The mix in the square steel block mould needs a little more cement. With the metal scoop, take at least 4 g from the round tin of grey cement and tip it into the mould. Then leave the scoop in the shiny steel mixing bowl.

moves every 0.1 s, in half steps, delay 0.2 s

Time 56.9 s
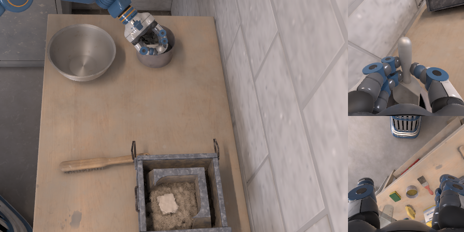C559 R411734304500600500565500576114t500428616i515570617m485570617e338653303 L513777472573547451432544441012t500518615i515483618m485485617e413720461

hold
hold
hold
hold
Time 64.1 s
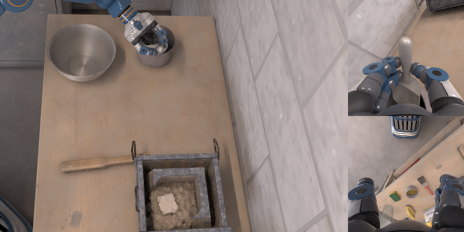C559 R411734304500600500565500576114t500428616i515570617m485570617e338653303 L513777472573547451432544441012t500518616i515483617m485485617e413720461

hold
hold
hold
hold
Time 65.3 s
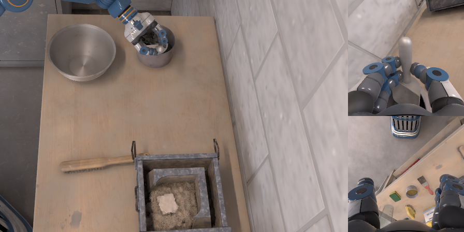C559 R411734304500600500565500576114t500428616i515570617m485570617e338653303 L513777472573547451432544441012t500518616i515483617m485485617e413720461

hold
hold
hold
hold
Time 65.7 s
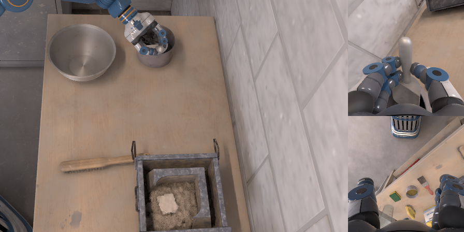C559 R411734304500600500565500576114t500428616i515570617m485570617e338653303 L513777472573547451432544441012t500518616i515483617m485485617e413720461

hold
hold
Li500516490m499510494
hold
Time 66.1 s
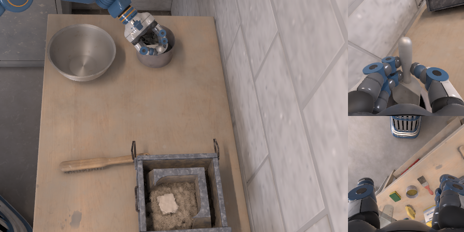C559 R411734304500600500565500576114t500428616i515570617m485570617e338653303 L513777472573547451432544441012t500518616i515483617m485485617e413720461

hold
hold
hold
hold
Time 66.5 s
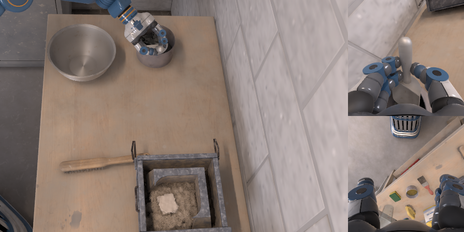C559 R411734304500600500565500576114t500428616i515570617m485570617e338653303 L513777472573547451432544441012t500518616i515483617m485485617e413720461

hold
hold
hold
hold
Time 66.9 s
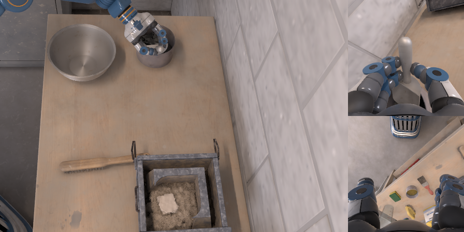C559 R411734304500600500565500576114t500428616i515570617m485570617e338653303 L513777472573547451432544441012t500518616i515483617m485485617e413720461

hold
hold
hold
hold
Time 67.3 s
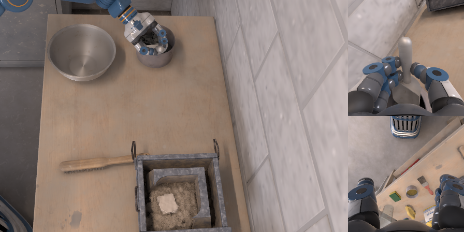C559 R411734304500600500565500576114t500428616i515570617m485570617e338653303 L513777472573547451432544441012t500518616i515483617m485485617e413720461

hold
hold
hold
L505502502501496504500
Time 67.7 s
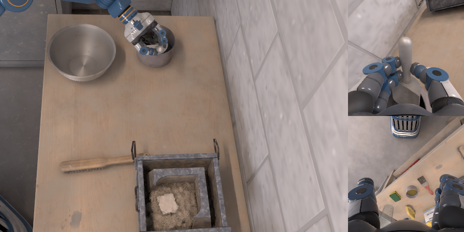C559 R411734304500600500565500576114t500428616i515570617m485570617e338653303 L513777472573547451432544441012t500518616i515483617m485485617e413720461

L510504505505492507500
L511506507507492506500
L509508507507494506500
L509508507507494506500
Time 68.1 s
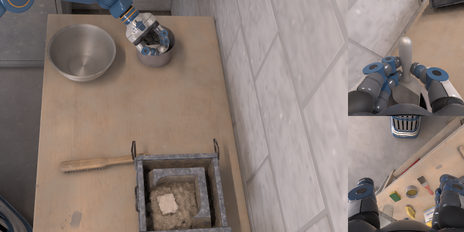C559 R411734304500600500565500576114t500428616i515570617m485570617e338653303 L515777472573551455433543439012t500518616i516483617m485485617e414719461

L507506506506494504500
L504502505
hold
hold
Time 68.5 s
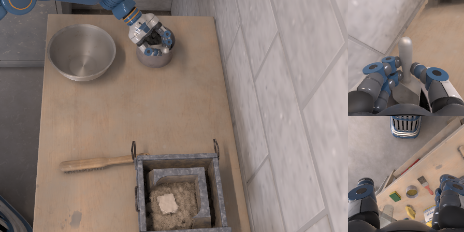C559 R411734304500600500565500576114t500428616i515570617m485570617e338653303 L517779473573555460434543438012t500518616i516484617m485485617e415719459

hold
hold
hold
hold
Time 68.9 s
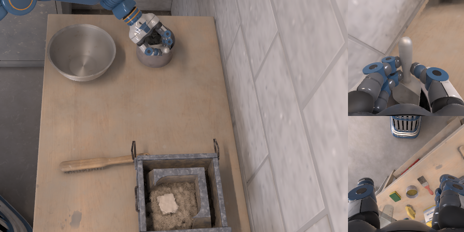C559 R411734304500600500565500576114t500428616i515570617m485570617e338653303 L517779473573555460434543438012t500518616i516484617m485485617e415719459

hold
hold
hold
hold
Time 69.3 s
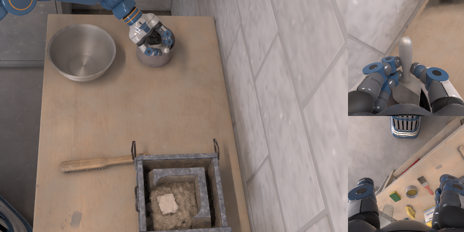C559 R411734304500600500565500576114t500428616i515570617m485570617e338653303 L517779473573555460434543438012t500518616i516484617m485485617e415719459

hold
hold
hold
hold
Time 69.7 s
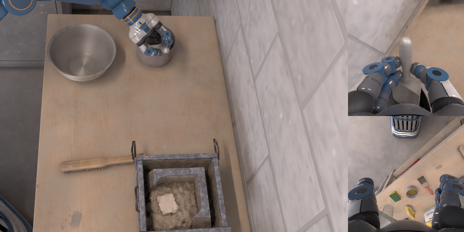C559 R411734304500600500565500576114t500428616i515570617m485570617e338653303 L517779473573555460434543438012t500518616i516484617m485485617e415719459

hold
hold
hold
hold
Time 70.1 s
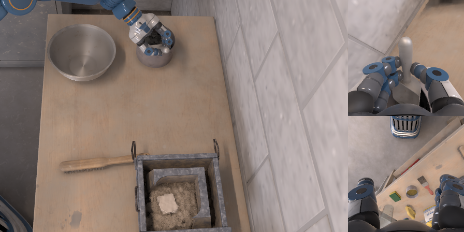C559 R411734304500600500565500576114t500428616i515570617m485570617e338653303 L517779473573555460434543438012t500518616i516484617m485485617e415719459

hold
hold
hold
hold
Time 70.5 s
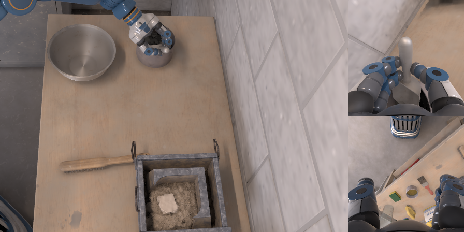C559 R411734304500600500565500576114t500428616i515570617m485570617e338653303 L517779473573555460434543438012t500518616i516484617m485485617e415719459

hold
hold
hold
hold
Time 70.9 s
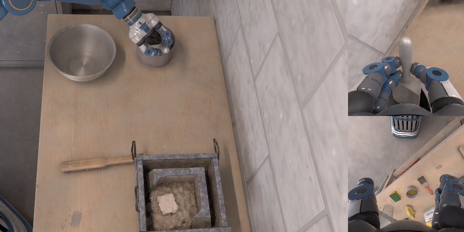C559 R411734304500600500565500576114t500428616i515570617m485570617e338653303 L517779473573555460434543438012t500518616i516484617m485485617e415719459

hold
hold
Li499516489
hold
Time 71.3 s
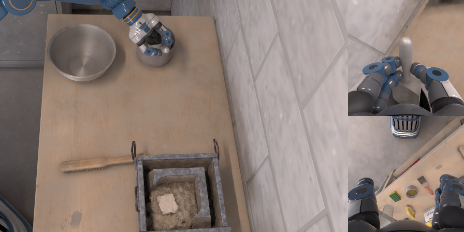C559 R411734304500600500565500576114t500428616i515570617m485570617e338653303 L517779473573555460434543438012t500518616i516484617m485485617e415719459

hold
hold
hold
hold
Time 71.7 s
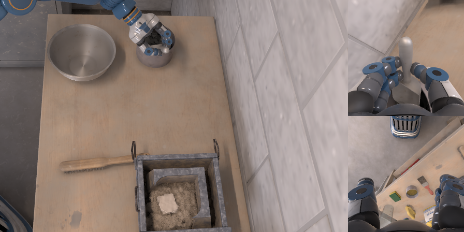C559 R411734304500600500565500576114t500428616i515570617m485570617e338653303 L517779473573555460434543438012t500518616i516484617m485485617e415719459

hold
hold
hold
hold
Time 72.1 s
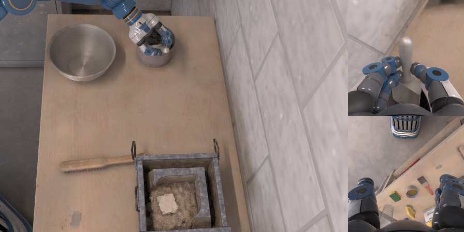C559 R411734304500600500565500576114t500428616i515570617m485570617e338653303 L517779473573555460434543438012t500518616i516484617m485485617e415719459

hold
hold
Li499516490m499509495
hold
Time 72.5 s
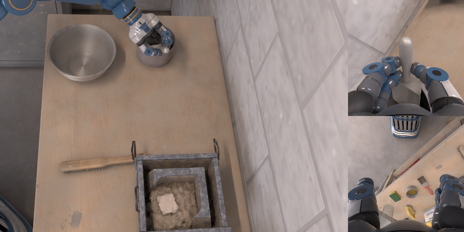C559 R411734304500600500565500576114t500428616i515570617m485570617e338653303 L517779473573555460434543438012t500518616i516484617m485485617e415719459

hold
hold
hold
hold
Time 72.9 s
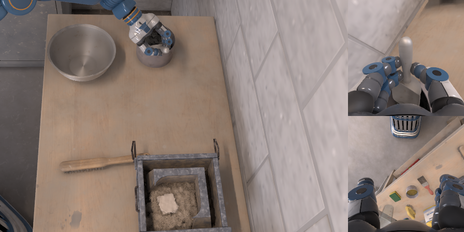C559 R411734304500600500565500576114t500428616i515570617m485570617e338653303 L517779473573555460434543438012t500518616i516484617m485485617e415719459

hold
hold
hold
hold
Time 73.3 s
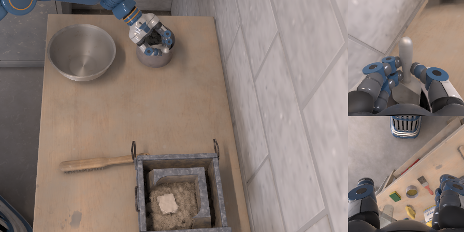C559 R411734304500600500565500576114t500428616i515570617m485570617e338653303 L517779473573555460434543438012t500518616i516484617m485485617e415719459

hold
hold
hold
hold
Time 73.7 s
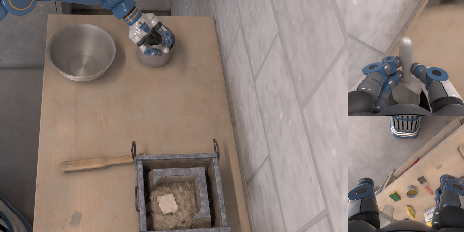C559 R411734304500600500565500576114t500428616i515570617m485570617e338653303 L517779473573555460434543438012t500518616i516484617m485485617e415719459

hold
hold
hold
hold
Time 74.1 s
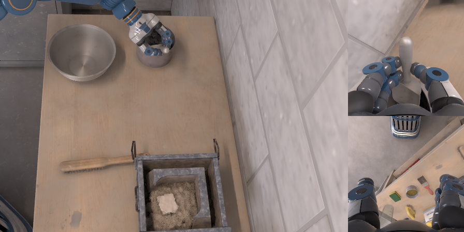C559 R411734304500600500565500576114t500428616i515570617m485570617e338653303 L517779473573555460434543438012t500518616i516484617m485485617e415719459

hold
hold
hold
hold
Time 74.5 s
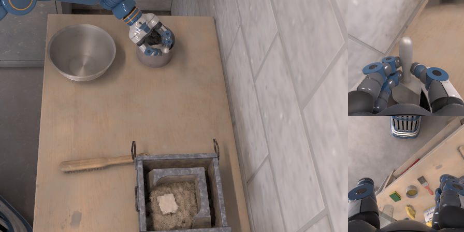C559 R411734304500600500565500576114t500428616i515570617m485570617e338653303 L517779473573555460434543438012t500518616i516484617m485485617e415719459

hold
Lt501486491i498515490
hold
hold
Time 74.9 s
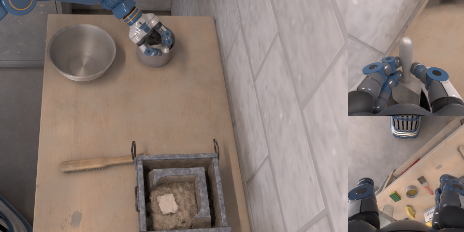C559 R411734304500600500565500576114t500428616i515570617m485570617e338653303 L517779473573555460434543438012t500518616i516484617m485485617e415719459

hold
hold
hold
hold
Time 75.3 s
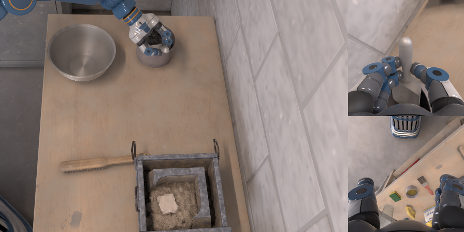C559 R411734304500600500565500576114t500428616i515570617m485570617e338653303 L517779473573555460434543438012t500518616i515484617m485485617e415719459

hold
hold
hold
hold
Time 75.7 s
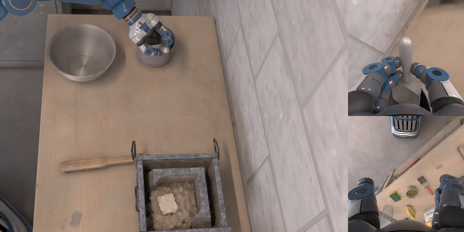C559 R411734304500600500565500576114t500428616i515570617m485570617e338653303 L517779473573555460434543438012t500518616i515484617m485485617e415719459

hold
hold
hold
hold
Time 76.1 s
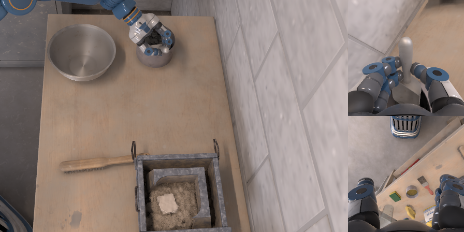C559 R411734304500600500565500576114t500428616i515570617m485570617e338653303 L517779473573555460434543438012t500518616i515484617m485485617e415719459

hold
hold
hold
hold
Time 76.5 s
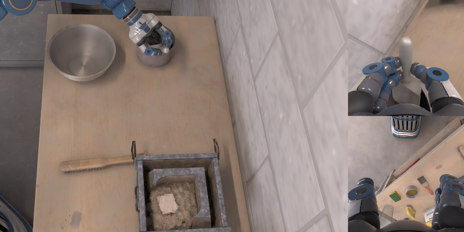C559 R411734304500600500565500576114t500428616i515570617m485570617e338653303 L517779473573555460434543438012t500518616i515484617m485485617e415719459

hold
L500504504503498503500
L500506506506498504500
L500506506508498503500
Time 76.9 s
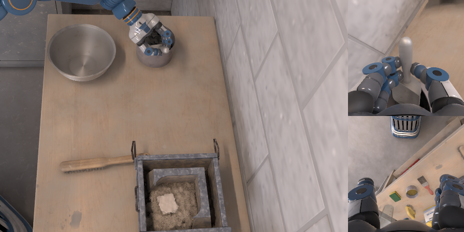C559 R411734304500600500565500576114t500428616i515570617m485570617e338653303 L517779473573555460434543438012t500518616i516484617m485485617e415719459

L501506508510498503500
L501506508508498503500
L501506508505498502500
hold
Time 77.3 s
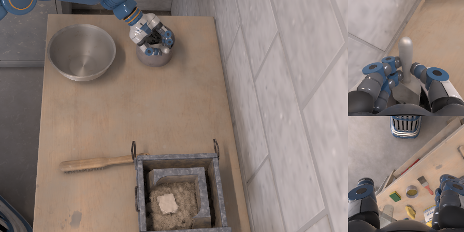C559 R411734304500600500565500576114t500428616i515570617m485570617e338653303 L517779474572559465434544439012t500518616i516484617m485485617e416717458

hold
hold
hold
hold
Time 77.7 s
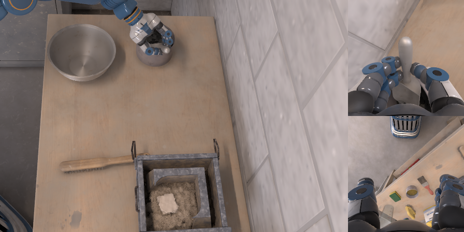C559 R411734304500600500565500576114t500428616i515570617m485570617e338653303 L517780475572560466434545440012t500518616i516484617m485485617e416717458

hold
hold
hold
hold
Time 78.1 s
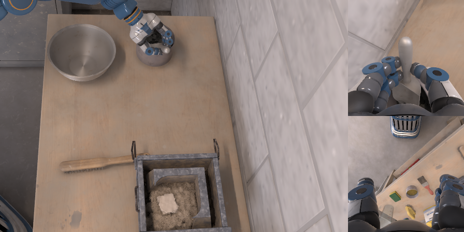C559 R411734304500600500565500576114t500428616i515570617m485570617e338653303 L517780475572560466434545440012t500518616i516484617m485485617e416717458

hold
hold
hold
hold
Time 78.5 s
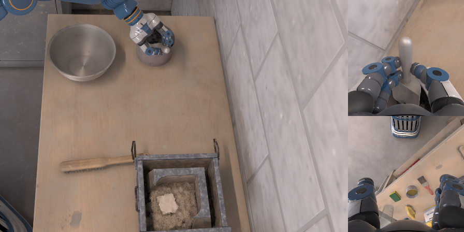C559 R411734304500600500565500576114t500428616i515570617m485570617e338653303 L517780475572560466434545440012t500518616i516484617m485485617e416717458

hold
hold
hold
hold
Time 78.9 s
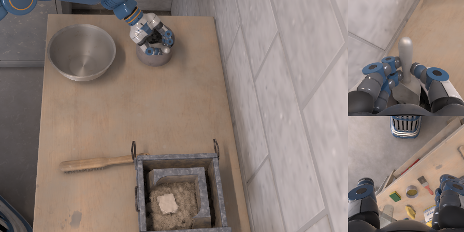C559 R411734304500600500565500576114t500428616i515570617m485570617e338653303 L517780475572560466434545440012t500518616i516484617m485485617e416717458

hold
hold
hold
hold
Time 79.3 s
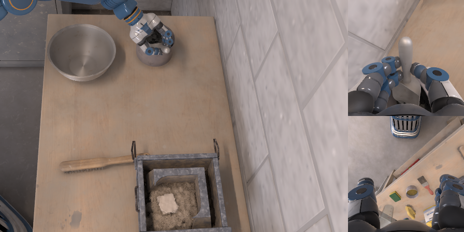C559 R411734304500600500565500576114t500428616i515570617m485570617e338653303 L517780475572560466434545440012t500518616i516484617m485485617e416717458

hold
hold
hold
hold
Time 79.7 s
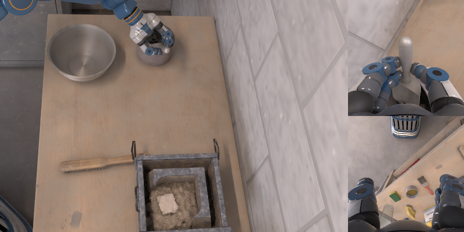C559 R411734304500600500565500576114t500428616i515570617m485570617e338653303 L517780475572560466434545440012t500518616i516484617m485485617e416717458

hold
hold
hold
hold
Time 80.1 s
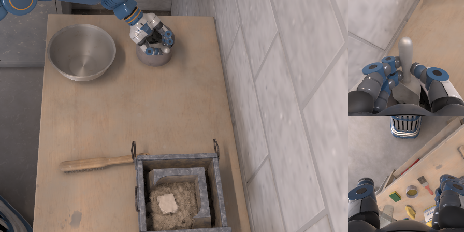C559 R411734304500600500565500576114t500428616i515570617m485570617e338653303 L517780475572560466434545440012t500518616i516484617m485485617e416717458

hold
hold
hold
Lt501486492i497515491m498509494
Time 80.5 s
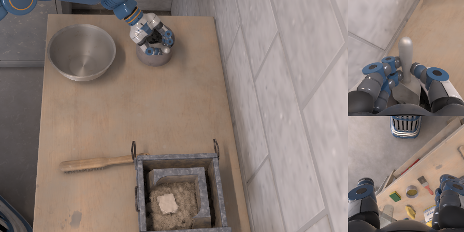C559 R411734304500600500565500576114t500428616i515570617m485570617e338653303 L517780475572560466434545440012t500518616i516484617m485485617e416717458

hold
hold
hold
L499504503
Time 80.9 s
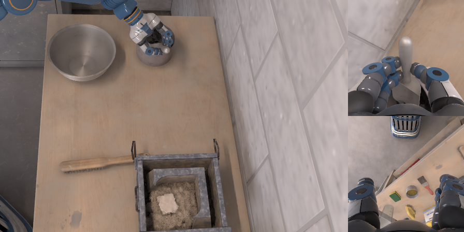C559 R411734304500600500565500576114t500428616i515570617m485570617e338653303 L517780475572560466434545440012t500518616i515484617m485485617e416717458

hold
hold
hold
hold
